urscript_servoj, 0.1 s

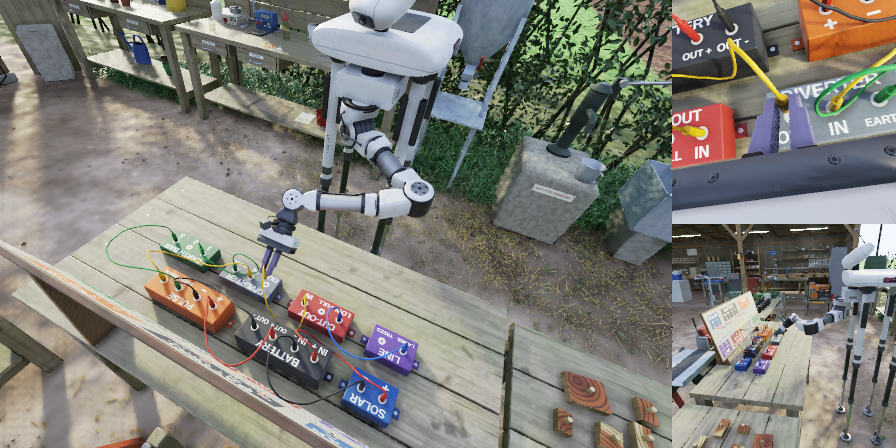R joints -58 85 100 127 -34 -72 -79, 778 -39 104, 73 0 -68, -1 -100 -1, 12. Torso joints 669. Base. Camera 1208 311 854, -67 -24 -71, -42 90 9
servoj([-1.0126, 1.4875, 1.7427, 2.2183, -0.5923, -1.2549, -1.3820])
rq_move(228)
set_torso([0.669])
set_base([0.000, 0.000, 0.0000])

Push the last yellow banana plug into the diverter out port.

servoj([-1.0145, 1.4794, 1.7536, 2.2201, -0.5777, -1.2543, -1.3860])
rq_move(254)
set_base([0.000, 0.000, 0.0003])
